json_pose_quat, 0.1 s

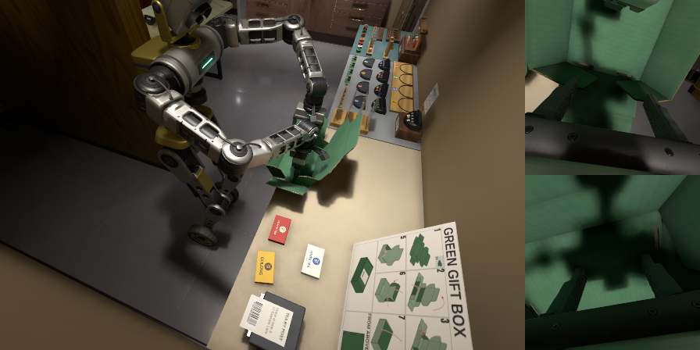R 487 -58 835, 1 0 -100, -6 -100 0, 75. L 471 89 911, -4 0 -100, -100 1 4, 90. Base. Camera 524 -702 1574, -18 60 -78, 95 31 2
{"right": {"position": [0.487, -0.058, 0.835], "rotation": [0.001, -1.000, 0.031, -0.005], "gripper": 0.075}, "left": {"position": [0.471, 0.089, 0.911], "rotation": [0.014, 0.704, -0.710, -0.017], "gripper": 0.090}, "base": [0.000, 0.000, 0.000]}

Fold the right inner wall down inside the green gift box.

{"right": {"position": [0.486, -0.060, 0.828], "rotation": [0.001, -1.000, 0.028, -0.001]}, "left": {"position": [0.475, 0.077, 0.901], "rotation": [0.010, 0.704, -0.710, -0.009], "gripper": 0.086}}
